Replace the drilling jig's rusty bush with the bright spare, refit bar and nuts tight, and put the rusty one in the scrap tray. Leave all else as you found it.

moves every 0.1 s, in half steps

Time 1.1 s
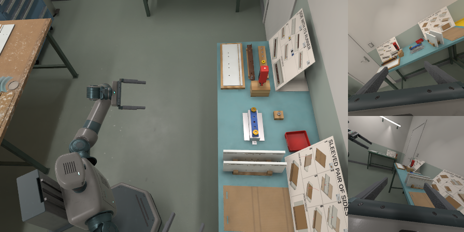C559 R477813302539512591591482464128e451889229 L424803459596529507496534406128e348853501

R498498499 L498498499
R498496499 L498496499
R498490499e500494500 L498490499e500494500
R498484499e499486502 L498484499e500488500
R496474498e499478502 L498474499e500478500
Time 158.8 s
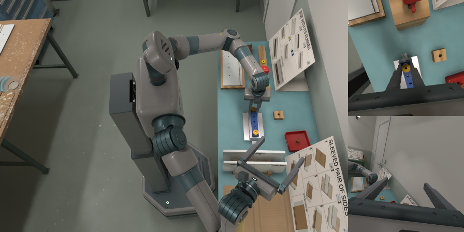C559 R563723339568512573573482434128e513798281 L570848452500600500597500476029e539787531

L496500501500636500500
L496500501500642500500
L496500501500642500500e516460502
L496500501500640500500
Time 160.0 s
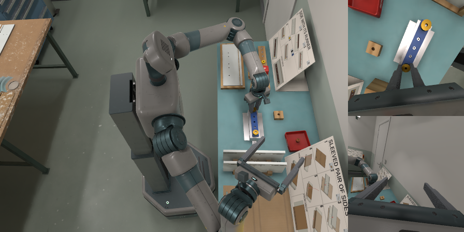C559 R563723339568512573573482434128e513798280 L570848452500600500408500462029e545769533

L496500501500642500500
L496500501500642500500
L496500501500642500500e511468491
L496500501500640500500
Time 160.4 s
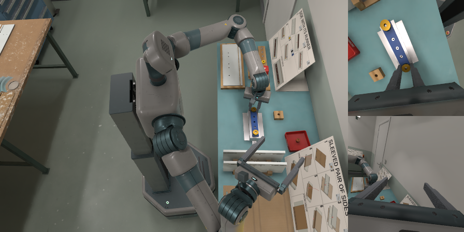C559 R563723339568512573573482434128e513798280 L570848452500600500410500543029e546765533

L496500501500640500500
L496500501500640500500
L496500501500642500500
L496500501500642500500
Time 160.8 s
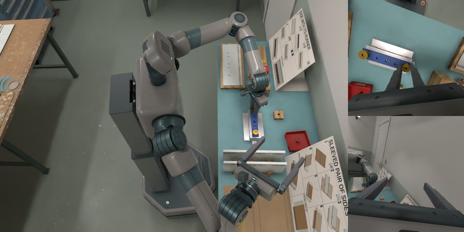C559 R563723339568512573573482434128e513798280 L570848452500600500471500596029e547760532

L496500501502642500500
L496500501502642500500e510474489
L496500501500642500500
L496500501502642500500
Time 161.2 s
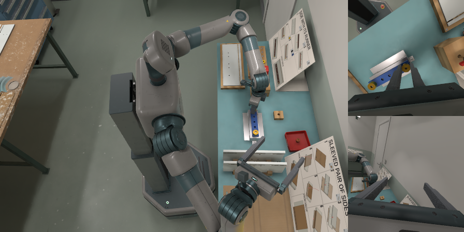C559 R563723339568512573573482434128e513798280 L570848452500600500552500585029e548756531

L496500501502634500500
L496500501500594500500
L496500501500550500500
hold
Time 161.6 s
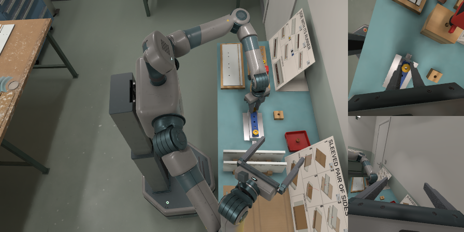C559 R563723339568512573573482434128e513798280 L570848452500600500588500548029e549754530

hold
hold
L496500501500452500512
L496500501500406500500
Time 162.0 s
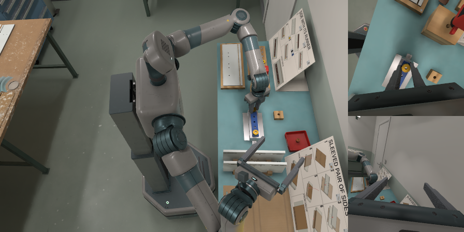C559 R563723339568512573573482434128e513798280 L570848452500600500582500558041e549754530

L496500501500370500500e498518500
L500496502500360498500
L500498502500358498500
L498498502500358500500
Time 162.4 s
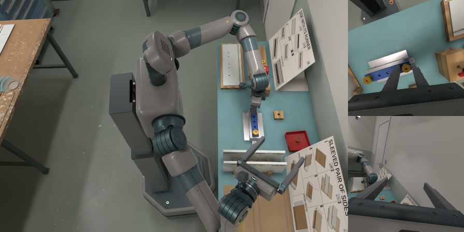C559 R563723339568512573573482434128e513798280 L570848452500600500513500599041e548757531

L498498502500358500500
L498498502500360500500
L498500502500360498500e496520501
L498500502500360498500
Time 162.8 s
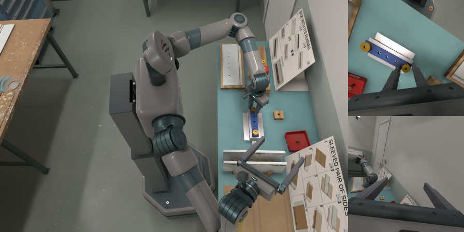C559 R563722339568512573573482434128e513798280 L570848452500600501436500576041e547762532

L498498502500358498500
L498498502498358500500
L498498502498358500500
L498500502498358500500
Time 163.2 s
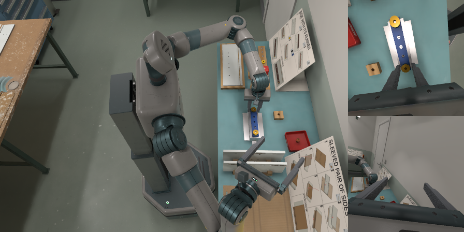C559 R563723339568512573573482434128e513798280 L570848452500600500400500503041e546766533

L498498502500360498500
L498498502500360498500e494524499
L498498502500360498500
L498500502500358500500
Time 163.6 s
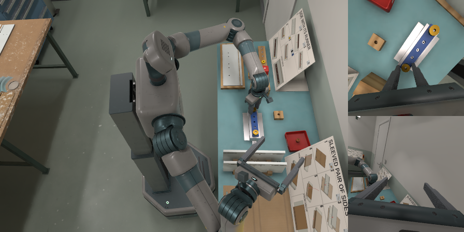C559 R563723339568512573573482434128e513798280 L570848452500600500431500428041e545771533

L498500502500358500500
L498500502500358500500
L500498502500358498500
L498498502500374498460
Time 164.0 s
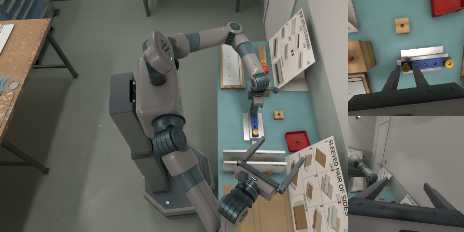C559 R563723339568512573573482434128e513798280 L570848452500600500507500400041e543777533

L498498502500450498500e498508498
L498500502500540500500
L498500502500606500500
L498500502500632500500
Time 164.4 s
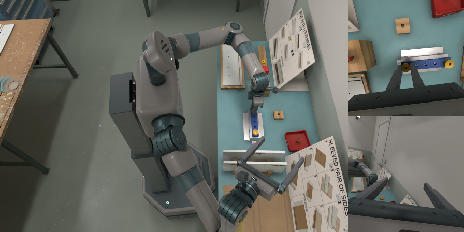C559 R563723339568512573573482434128e513798280 L570848452500600500489500401028e543776533

L498500502500636500500
L498500502500638500500e512466498
L498500502500638500500
L498500502500638500500
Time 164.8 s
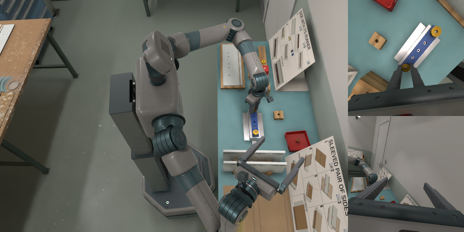C559 R563723339568512573573482434128e513798280 L570848452500600500420500440028e544771533

L498500500500636500500
L498500500502636500500
L496500499502636500500
L496500499500638500500
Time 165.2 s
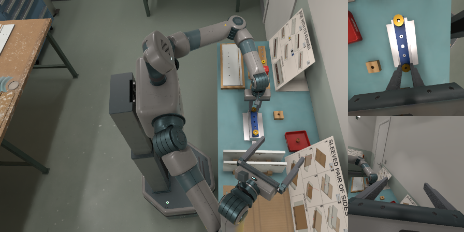C559 R563723339568512573573482434128e513798280 L570848452500600500401500517028e546767533

L496500499500638500500e509470495
L496500499500638502500
L496500501500638502500
L496500501500638502500
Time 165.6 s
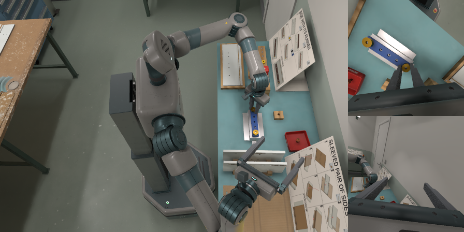C559 R563723339568512573573482434128e513798281 L570848452501600500444500583028e547762532

L496498501502638502500
L496498501502638500500
L496498501500640500500
L498498502500640500500e507474495
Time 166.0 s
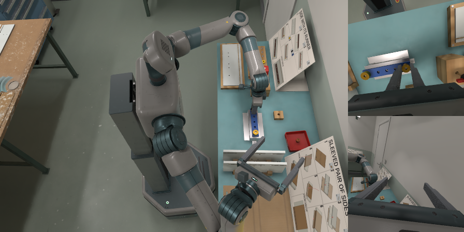C559 R563723339568512573573482434128e513798280 L570848452500600500521500598029e548758531

L498498502500638500500
L498498502500632500500
L498498500500596500500
hold
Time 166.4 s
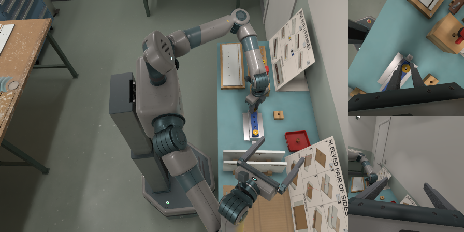C559 R563723339568512573573482434128e513798280 L570848452500600500578500563029e549755531

hold
hold
hold
L498498502500502500517
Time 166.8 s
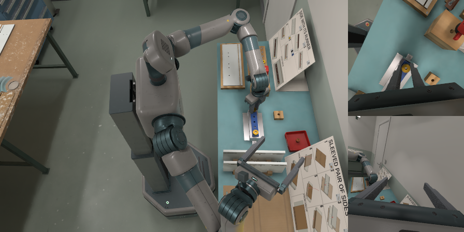C559 R563723339568512573573482434128e513798281 L570848452500600500580500560031e549754530

hold
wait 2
L498496502
L498476502
L496448501498500498500
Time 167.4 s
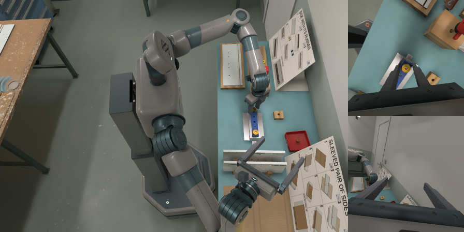C559 R563723339568512573573482434128e513798280 L570847452500600500580500560046e549754530

L492410503497500490500
L483386506495500479524e484426530
L466382509494498473500e476424539
L450396513494498471500
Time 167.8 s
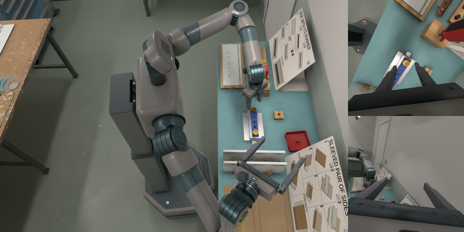C559 R563723339568512573573482434128e513798281 L568831453510599498580493560070e547743535

L448426513492498471500
L456454512494498473500
L473478506495498481500
hold
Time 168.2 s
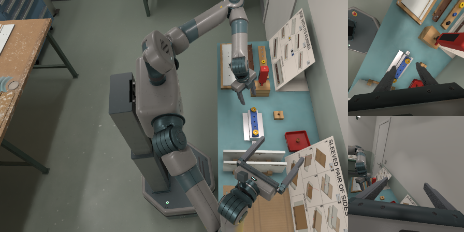C559 R563722339568512573573482434128e513798281 L560821454526596494577483561070e543738541

hold
hold
hold
hold
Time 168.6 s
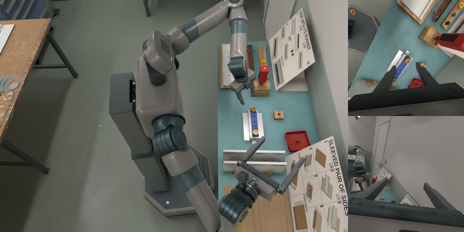C559 R563723339568512573573483434128e513798281 L560820454527596494577482562070e542738541

hold
hold
hold
hold
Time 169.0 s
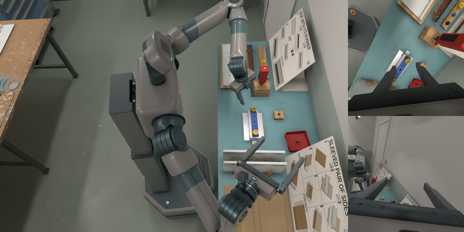C559 R563723339568512573573482434128e513798281 L560820454527596494577482562070e542738541

hold
hold
hold
hold
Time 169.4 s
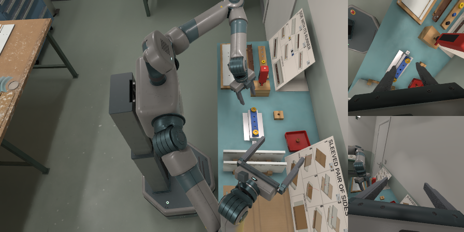C559 R563723339568512573573482434128e513798281 L560820454527596494577482562070e542738541

done
